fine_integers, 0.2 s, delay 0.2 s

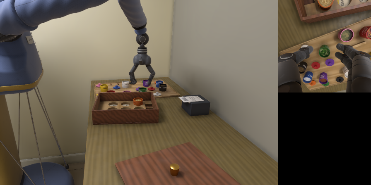R 772 -120 113, 0 -1 -100, -88 48 0, 72, tips 0 -48 176, 15 46 178, -15 46 178. Base. Camera 386 -1275 475, 29 90 -34, 95 -30 1
77190,-12026,11263,16032,-26942,80,7166,0,-4793,17642,1517,4623,17769,-1517,4622,17809,0,0,0

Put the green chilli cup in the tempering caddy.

78970,-8372,8700,15994,-27106,34,7232,0,-4824,17645,1517,4662,17773,-1517,4661,17812,1,7,4
